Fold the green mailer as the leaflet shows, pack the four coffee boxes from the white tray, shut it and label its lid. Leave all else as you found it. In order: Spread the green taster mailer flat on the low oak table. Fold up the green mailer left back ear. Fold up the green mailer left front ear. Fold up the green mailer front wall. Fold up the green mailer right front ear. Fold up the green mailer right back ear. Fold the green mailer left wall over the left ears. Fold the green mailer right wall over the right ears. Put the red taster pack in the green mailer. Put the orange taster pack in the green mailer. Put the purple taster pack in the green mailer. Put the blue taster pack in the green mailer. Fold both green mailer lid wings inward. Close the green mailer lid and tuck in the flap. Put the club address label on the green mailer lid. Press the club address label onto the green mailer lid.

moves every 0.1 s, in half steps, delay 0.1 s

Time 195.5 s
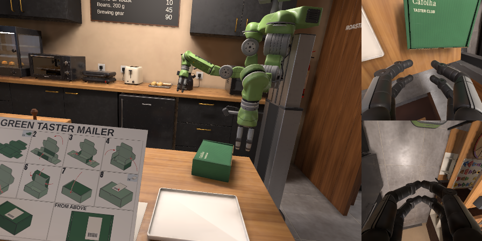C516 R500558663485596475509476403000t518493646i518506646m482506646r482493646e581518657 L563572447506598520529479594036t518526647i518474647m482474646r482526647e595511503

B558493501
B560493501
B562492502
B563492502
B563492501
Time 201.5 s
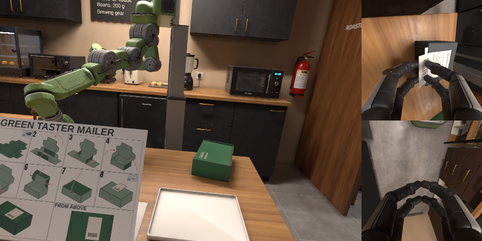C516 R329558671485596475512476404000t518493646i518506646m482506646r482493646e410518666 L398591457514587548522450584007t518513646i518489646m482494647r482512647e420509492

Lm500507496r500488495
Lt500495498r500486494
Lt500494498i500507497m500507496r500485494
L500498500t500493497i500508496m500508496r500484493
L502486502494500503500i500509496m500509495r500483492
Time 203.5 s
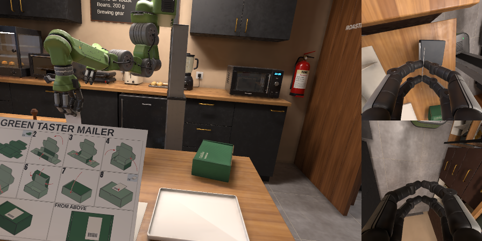C516 R329558671485596475512476404000t518493646i518506646m482506646r482493646e410518666 L398557458504599513526486596000t518509645i518497645m482495645r482507646e430507518

B500500501
B496500508
B489500521
B481500537
B474500552
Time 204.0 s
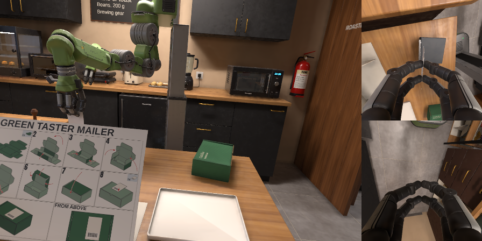C516 R328558668486596474514476404000t518493646i518506646m482506646r482493646e410518665 L403557457504599513524486596000t518509645i518497645m482495645r482507646e434507517

B468500563
B465499569
B463499574
B463498574
L494498505 B465499570
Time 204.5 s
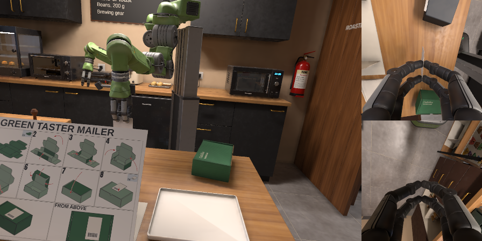C516 R337558634493596472538477410000t518493646i518506646m482506646r482493646e417518651 L463557449500599514499486599000t518509645i518497645m482495645r482507646e481507516

B469499562
B474500552
B481500539
B489500523
B495500510
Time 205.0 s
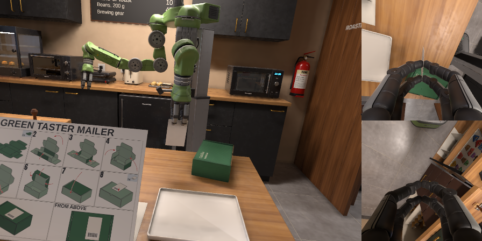C516 R349557611498596471554477419000t518493646i518506646m482506646r482493646e422518643 L507557453497599514480486597000t518509645i518497645m482495645r482507646e508507521

Lm500510495r500491496 B496504509
B493509520
B487515533
B482520546
B477525556
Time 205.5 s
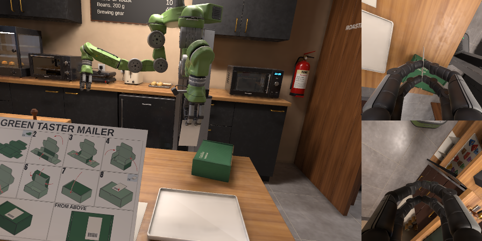C516 R351559601501596471559476423000t518493646i518506646m482506646r482493646e425518638 L519557453497599514474486596000t518509645i518497645m482495645r482507646e518507520

B474528565
B470531571
Rm500496499 B469532576
B468533580
Rr500504498 B467533581
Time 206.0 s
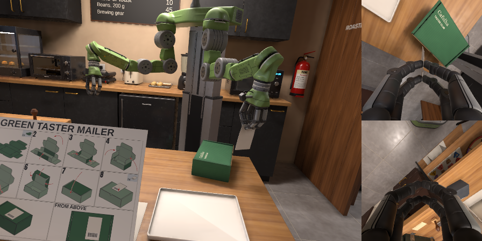C516 R381558563507596472575476439000t518493646i518506646m482506646r482493646e443518616 L579558458493599513452486587000t518509645i518497645m482495645r482507646e560507524

B467533579
B469532575
B472530570
B475527563
B479523553
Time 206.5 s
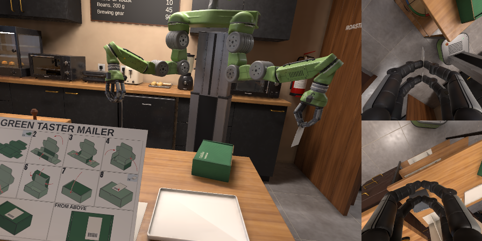C516 R425558528514596475590477462000t518493646i518506646m482506646r482493646e469518596 L644558483490599510430486570000t518509645i518497645m482495645r482507646e607507540

B483518542
B488513530
B493507518
hold
Rm500497498
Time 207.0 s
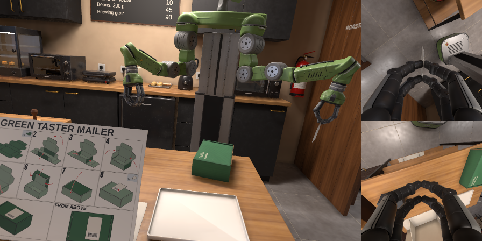C516 R450558516518596477594477475000t518493646i518506646m482506646r482493646e483518589 L673558502489599509421486560000t518509645i518497645m482495645r482507646e628507553

hold
Li500508496
hold
Rr500503499
hold
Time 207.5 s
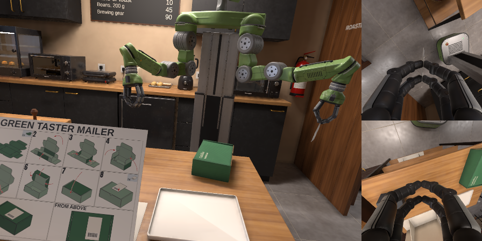C516 R449558516518596477594476475000t518493646i518506646m482506646r482493646e483518589 L672558501489599509421486560000t518509645i518497644m482495645r482507646e628507553

hold
hold
L459510474497498508500
L422522446494494519500
L400528435493492525500e484506480
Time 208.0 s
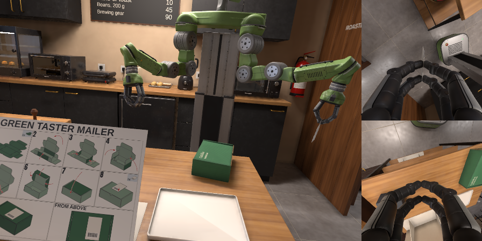C516 R449558516518596477594476475000t518493646i518506646m482506646r482493646e483518589 L667559498485599507421483559000t518509645i518497644m482495645r482507646e627507551

Re500500498 L394526435493492527500e483516478
L389524442495492527500e481514478
Re500496500 L387520446499492528500e481514478
Re500496500 L384516455501492530500e481516478
Re500496498 L383514459503492530500e480516480
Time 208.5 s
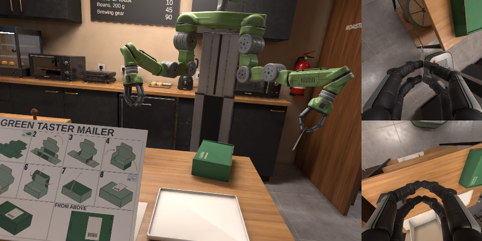C516 R449558516518596477594476475000t518493646i518506646m482506646r482493646e483517589 L638566482462592503423466554000t518509645i518497644m482495645r482507646e622510546

L379510465505492530500
L376508472508492531500
L373504478512492533500
L371502484516492532500
L374498490518492532500
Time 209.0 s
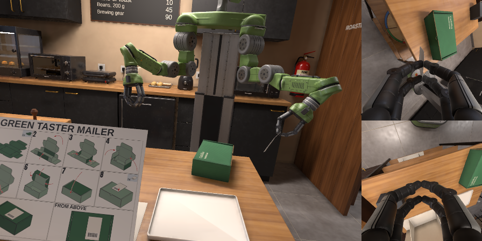C516 R449558516518596477594476475000t518493646i518506646m482506646r482493646e483517590 L606568473439579507431443545000t518509645i518497644m482495645r482507646e616510540

L373494498520492532500
Rm500496499 L374490504524494532500
Rt500502499 L374488510528496531500
L375484516532498533500
L382484521534498530500
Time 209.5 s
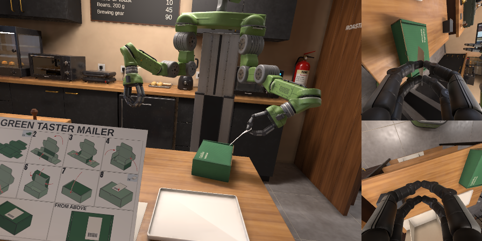C516 R449558516518596477594476475000t518493646i518506646m482506646r482493646e483517590 L573566474420557518448419527000t518509645i518497644m482495645r482507646e607513536

L414486520527498523500
L447490516518498514500
L477494509
L492496505502500504500
hold
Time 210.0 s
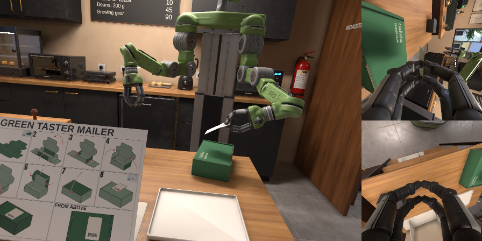C516 R449558516518596477594476475000t518493646i518506646m482506646r482493646e483517590 L556563477413541526460409511000t518509645i518497644m482495645r482507646e604515535

hold
hold
Rt500503499
L500500502
hold
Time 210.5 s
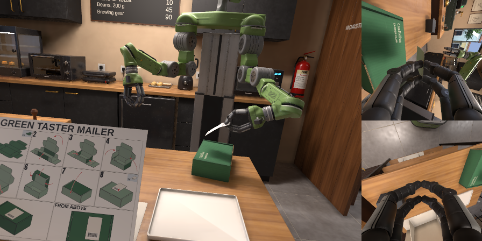C516 R449558516518596477594476475000t518493646i518506646m482506646r482493646e483517590 L556563477412541526461409511000t518509645i518497644m482495645r482507646e604515535

hold
hold
R545504491500522496500e498498498 L502510502500500498500e500514500
R590508478499544492500e521502508 L504522502498498496500e500524502
R614510473497554492500 L506528501498498496500
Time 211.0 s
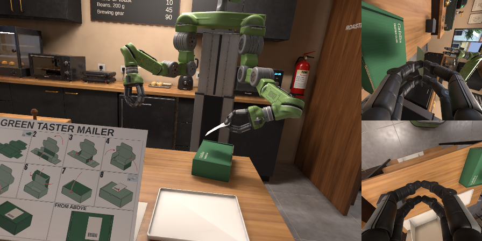C516 R454559514518595476590474466000t518493646i518506646m482506646r482493646e488518592 L556565477413542526460409511000t518509645i518497644m482495645r482507646e604517535

R616508473497556492500e535508524 L506526501498498496500e500522502
R614510473497556490500e525504511 L504526502497498494500e498524502
R610510472497554490500 L502528502e498526502
R610512474497554490500e521514512 L498528500e500524498
R610512474497554488500e517504506 L498528500500498500500e502522496
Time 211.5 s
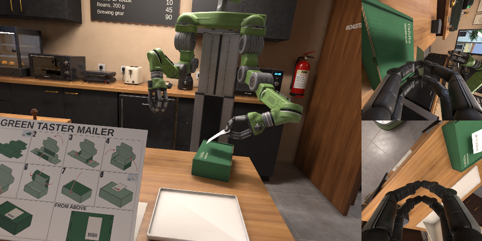C516 R483562506510594467561469427000t518493646i518506646m482506646r482493646e500521599 L557572477414545524457411512000t518509645i518497644m482495645r482507646e604523535

R610508472497554488500 L500526502500498502500t500494498r500492497e502518496
R612512473497554490500e514502498 L500528504e501520494
R612510473497554490500e513498494 L500528502500500502500e501522494
R610508472497554490500 L500526502500500502500e501518492
R607512470499552488500 L498524504500500502500
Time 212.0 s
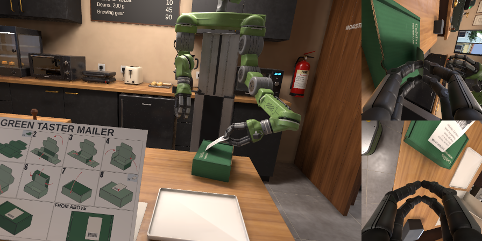C516 R512564498500593463517463409000t518493646i518506646m482506646r482493646e507521596 L557580476413543524458410511000t518509645i518497644m482495645r482507646e604528534

R605514464496546484500 L498518502
R589528452492526479500 L498514500
R568546442487504473500 L500514502
R539574451487494471500t500502499 L498514504
R515590472489494473500 L498514504
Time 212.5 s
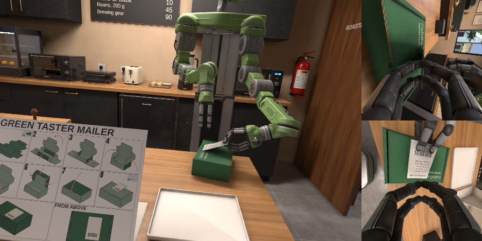C516 R534571487503591459488460409000t518493646i518506646m482506646r482493646e512521587 L557584476413542524459409511000t518509645i518497644m482495645r482507646e604529533

R503578490494496483500
R500552498
R500532502
R500526502
R502520502499500506500 L498498502
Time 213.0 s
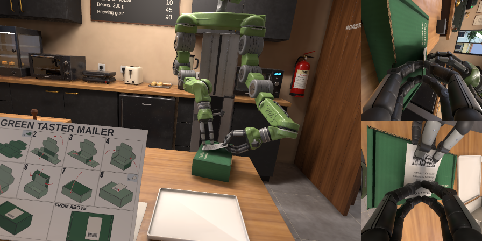C516 R538588483516588456486458411000t518493646i518506646m482506646r482493646e511529586 L557586476413543524459410511000t518509645i518497644m482495645r482507646e604530533

R502518502500500514500
R502518504500500518500t500505498i500494497m500494497r500506497 Lt500494497i500509495m500508496r500491496
R500520504502500520500t500508497i500489495m500488495r500510496 L498500502
R500520504502500518500t500509497i500487494m500486494r500511496 L498500502
R498520502502500516500m500485493 Lt500496498i500507496m500506497r500493497
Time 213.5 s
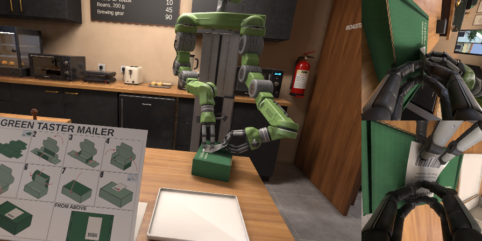C516 R538591482505589455491456411000t518495645i518506646m482507646r482496644e514529584 L557586477413543524459410511000t518508645i518496644m482496645r482508646e604530532

R498520502i500485493r500511496 L496498500t500499499i500503499m500502499r500498499
Rt500506498m500484493 Lt500501500i500500501m500499500r500501500
Rt500506498i500484493 L494496503t500501500i500499500r500501500
L494494503t500502500i500498500m500498500r500501500
Rt500507498m500483493r500511496 L492494503t500502500i500498500m500498500r500501500
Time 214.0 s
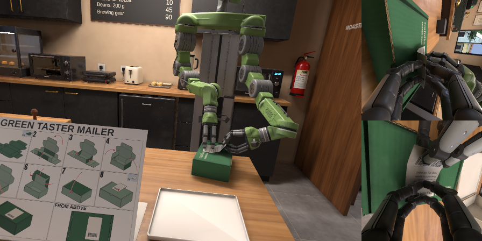C516 R539592482500589455494455411000t518497644i518508647m482508647r482497644e515528583 L556586477413543524459410512001t518511646i518494645m482494646r482510647e604530533

Ri500483493 L490492503t500504500i500495500m500494500r500505499
L488494503t500505500i500493500m500491500r500506499
L486496504t500505501i500493501m500491501r500505499
L486498504t500502501i500495501m500495501
L488498503t500499501i500497501r500500501
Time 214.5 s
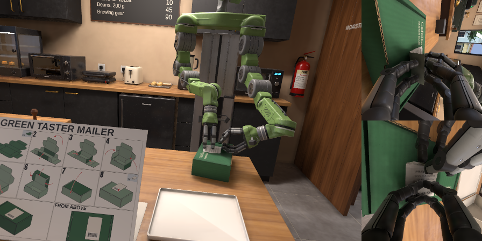C516 R539592482500589455494455411000t518497645i518508647m482508648r482498645e515528583 L554585477413543524459410512018t518517646i518483646m482484646r482516646e602530534

Li500498500r500499500
Lm500501500r500499500
hold
Li500500501
Li500501500
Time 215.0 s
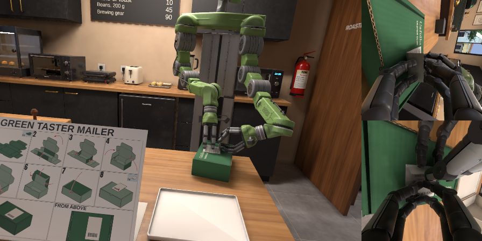C516 R539592482500589455494455411000t518497645i518508647m482508648r482498645e515528583 L553585478413543524459410512018t518516647i518482646m482484646r482516646e602530534

L498500502
L502500502t500501500i500500499m500499500r500501500
L506500499
R494520503 L512502497
L516502496
